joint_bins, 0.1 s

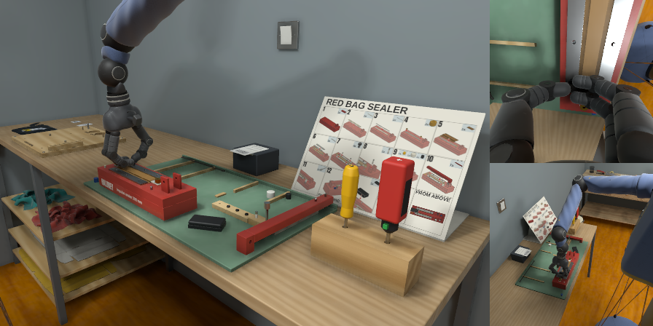R joints 81 8 -114 107 -66 -23 -4, 568 121 81, 11 4 -99, -97 -19 -12, 0, tips 0 -13 159, 15 11 160, -15 9 160. Torso joints 899. Camera 261 -917 406, 54 79 -30, 82 -57 0

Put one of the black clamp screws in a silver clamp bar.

128 128 128 128 128 128 128 0 128 126 129 128 131 129 128 129 128 128
